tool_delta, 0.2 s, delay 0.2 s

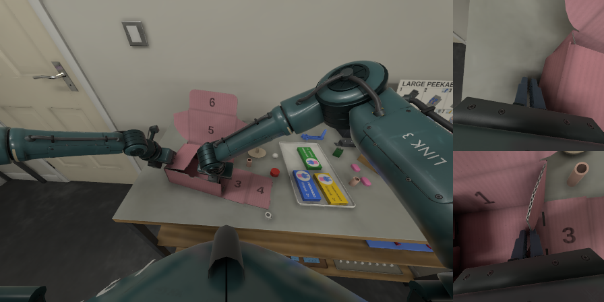R -28 466 367, 7 90 44, 98 3 -21, 8. L -227 458 426, 17 87 45, 97 -7 -24, 7. Base. Head 0 43. Camera 486, 0 68 73, 100 0 0

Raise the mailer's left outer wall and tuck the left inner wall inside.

R503499498496503501516 L494495507506502503502 B500500500 E501500
